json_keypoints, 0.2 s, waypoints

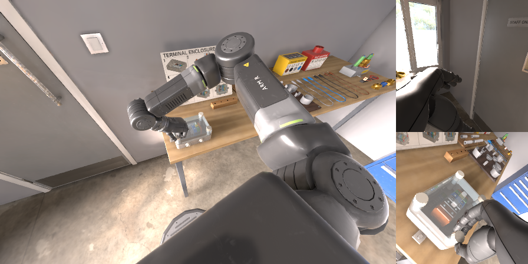R 405 -157 86, 0 0 -100, 3 -100 0, 15, tips 9 30 124, 25 59 126, 7 60 126, -10 43 56, -22 42 51. L 295 445 448, 74 -9 -66, -40 -86 -33, 96, tips 15 12 123, 21 -106 124, 4 -106 125, -13 -107 122, -28 -104 102. Base. Head -32 50. Camera 60 -40 552, 53 -34 -78, -54 -84 1
{"right": {"points": [405.5, -156.6, 205.6, 404.8, -139.4, 85.6, 406.0, -174.2, 85.6], "thumb": [9.2, 29.8, 123.8], "index": [24.8, 58.7, 125.9], "middle": [6.8, 60.5, 126.0], "ring": [-10.2, 42.8, 56.1], "little": [-21.9, 41.8, 50.9]}, "left": {"points": [205.9, 455.4, 527.6, 272.0, 394.9, 428.9, 318.1, 494.3, 467.1], "thumb": [15.0, 12.0, 123.1], "index": [21.1, -105.6, 124.2], "middle": [4.0, -106.2, 125.3], "ring": [-12.6, -106.9, 121.5], "little": [-28.2, -104.4, 102.2]}, "base": [0.0, 0.0, 0.000], "head": [-0.565, 0.881]}

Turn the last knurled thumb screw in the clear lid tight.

{"right": {"points": [405.2, -155.6, 206.0, 404.7, -145.5, 86.0, 405.2, -166.1, 86.0], "thumb": [26.1, 53.8, 114.7], "index": [20.6, 43.0, 119.7], "middle": [5.0, 48.4, 120.5], "ring": [-10.6, 42.3, 55.9], "little": [-21.2, 41.0, 51.3]}, "left": {"points": [205.7, 455.6, 527.4, 271.9, 395.1, 428.8, 317.9, 494.5, 467.0]}, "base": [0.0, -0.2, 0.000]}
